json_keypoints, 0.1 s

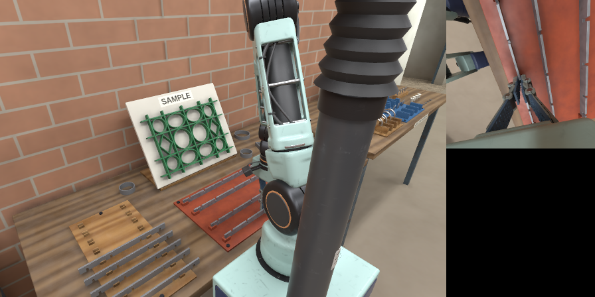R 257 -199 38, 1 -1 -100, 100 0 1, 5. Base. Camera -186 391 650, 66 -59 -48, -67 -75 0
{"arm": {"points": [256.7, -197.4, 158.3, 245.0, -198.7, 38.3, 269.7, -198.7, 38.4]}, "base": [0.0, 0.0, 0.000]}

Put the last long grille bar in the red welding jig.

{"arm": {"points": [256.8, -197.6, 154.3, 247.4, -198.7, 34.3, 267.4, -198.7, 34.4]}, "base": [0.0, -0.2, 0.000]}
